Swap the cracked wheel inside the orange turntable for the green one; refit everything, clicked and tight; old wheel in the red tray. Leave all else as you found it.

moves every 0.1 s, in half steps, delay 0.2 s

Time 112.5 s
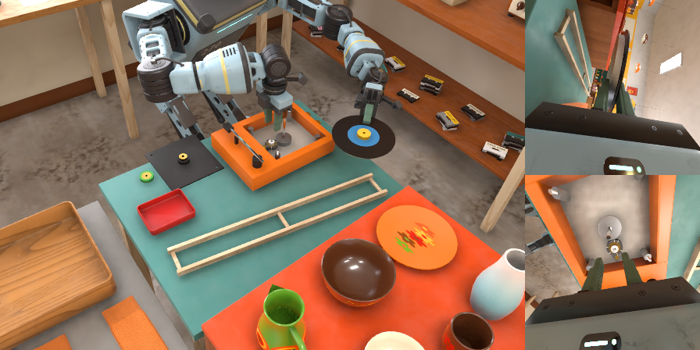C546 R510740525500600501557500418033e435695518 L577731517473502404499400498013e569720643

hold
hold
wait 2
R500518500
R502540500
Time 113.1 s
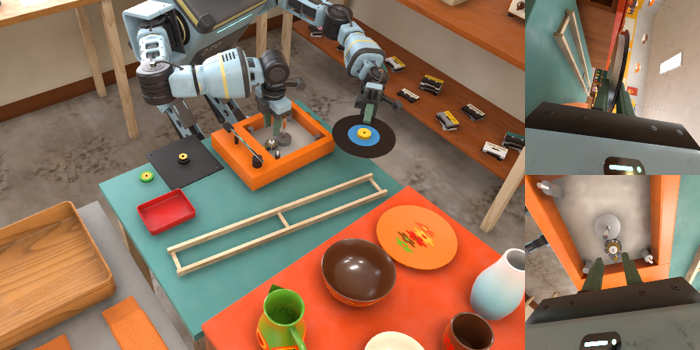C546 R510742524500600500557500418033e434697517 L577731517473502404499400499013e569720643

R500548500
R500544500
R500534500
R500524500
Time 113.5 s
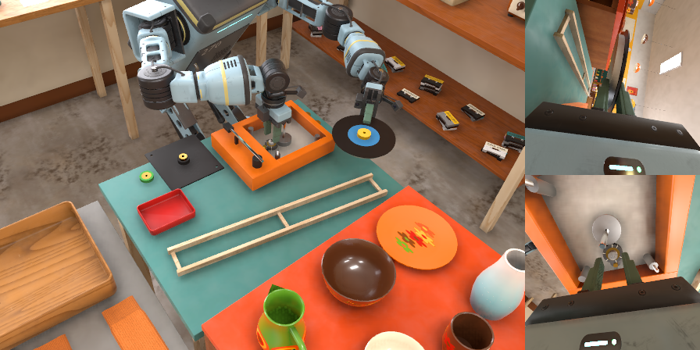C546 R510750524500600500557500418033e434700517 L577731517473502404499400499013e569720643

R498510500
R498504500
hold
R500500500500500500467
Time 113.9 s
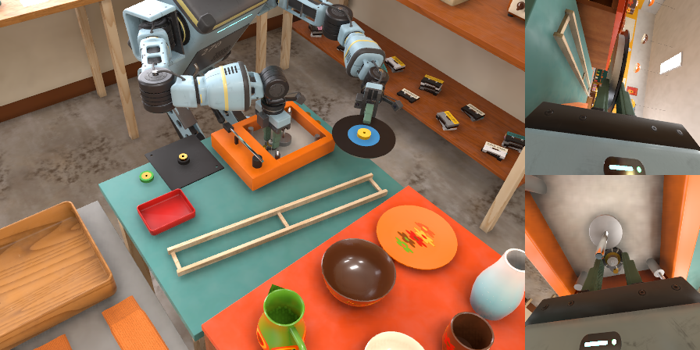C546 R510755524500600500557500418033e434703517 L577731517473502404499400499013e569720643

hold
hold
hold
hold
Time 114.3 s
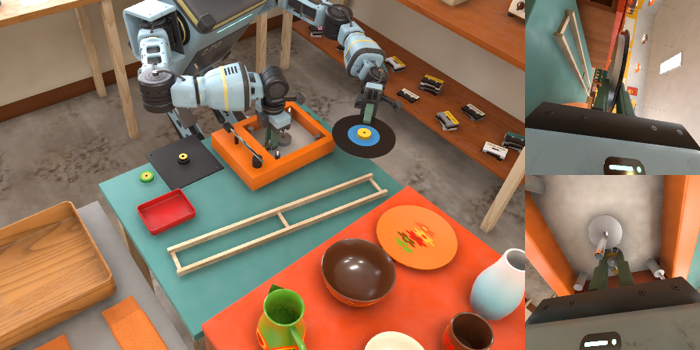C546 R510755524500600500557500418017e434703517 L577731517473502404499400499013e569720643

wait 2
R500476502
R500454500
R498442498
R491440495e492472503
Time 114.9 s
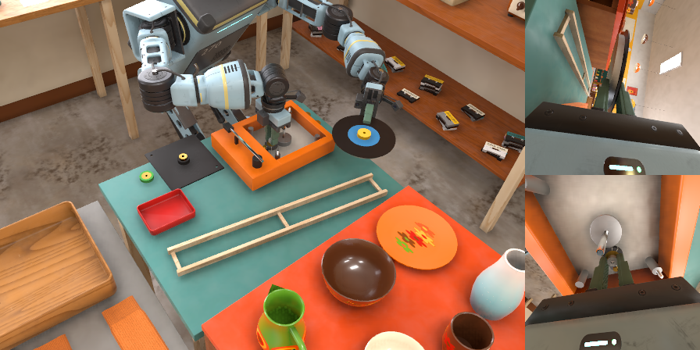C546 R510751524500600500557500418017e434702517 L577731517473502404499400499013e569720643

R473438477e474470501
R453440457
R437450441
R430462434
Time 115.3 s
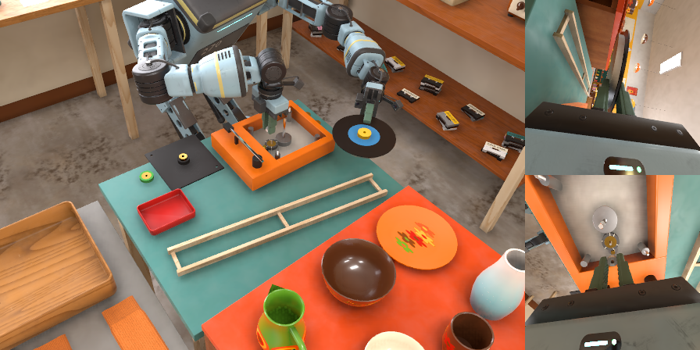C546 R506738520500600500557500418017e432696517 L577731517473501404499400499013e569720643

R426480432
R424494430
R424514430e438514501
R426532434e442516503
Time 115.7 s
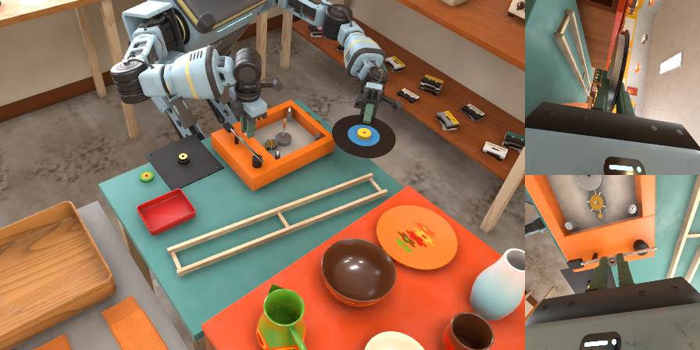C546 R488732504500600501557500418017e415696516 L577731517473502404499400499013e569720643

R437554443e448522504
R448572452
R462586466
R475592477
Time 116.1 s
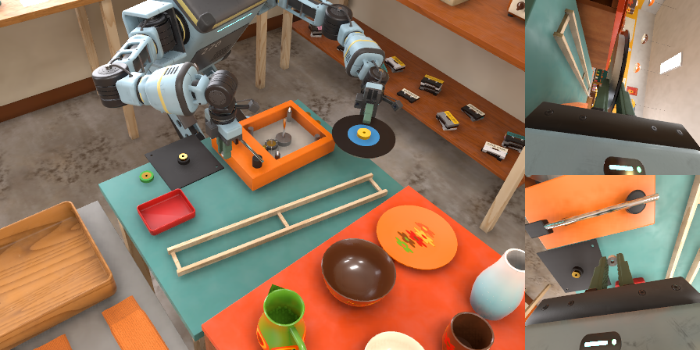C546 R476740492500600501557500418017e406699517 L577731517473502404499400499013e569720643

R486580487
R494560497
R498538500
R498526500
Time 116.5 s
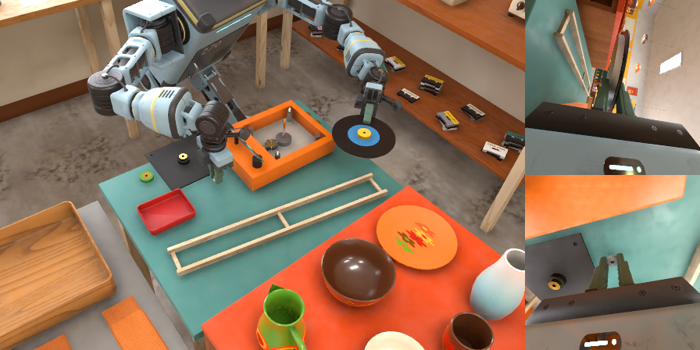C546 R471758488500600501557500418017e401706517 L577731517473502404499400499013e569720643

R500512500
hold
hold
R500500500
hold
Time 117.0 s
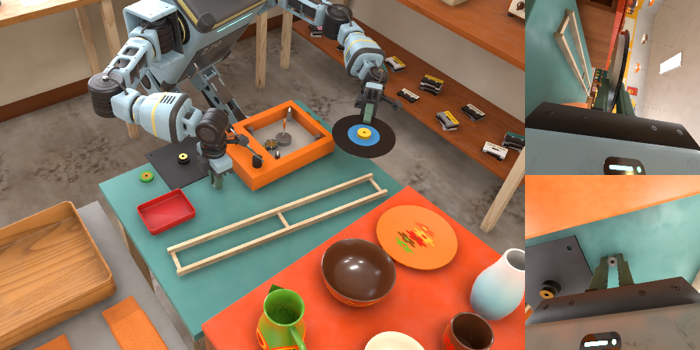C546 R471763488500600500557500418017e400708518 L577731517473502404499400499013e569720643

hold
hold
R500500500500500500512
hold
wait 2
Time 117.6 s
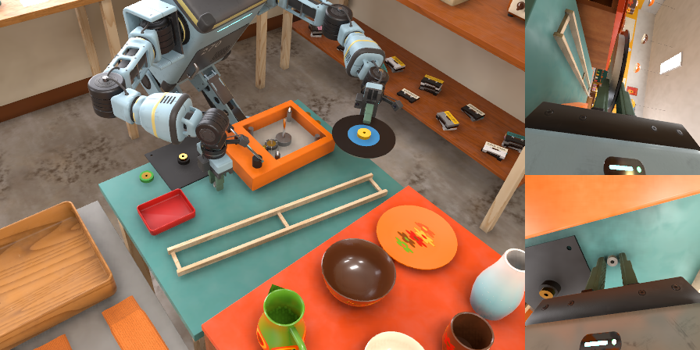C546 R471763488500600500557500418029e400708517 L577731517473502404499400499013e569720643

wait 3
R500478502
R500454504500500500504
R505430506
R511416511500500500505
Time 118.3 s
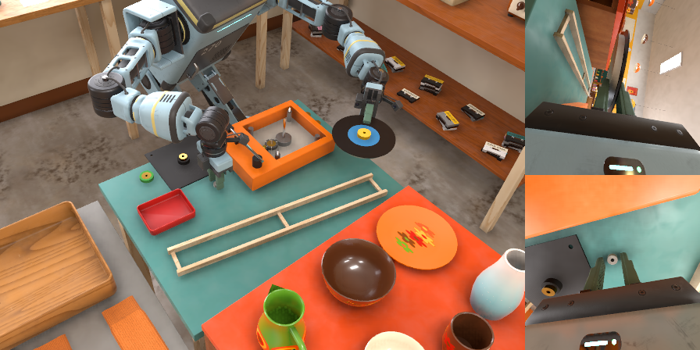C546 R471760488500600501557500418029e400708517 L577731517473502404499400499013e569720643

R523410524
R538414536500500500505
R552430548e542466497
R563448559500500500505
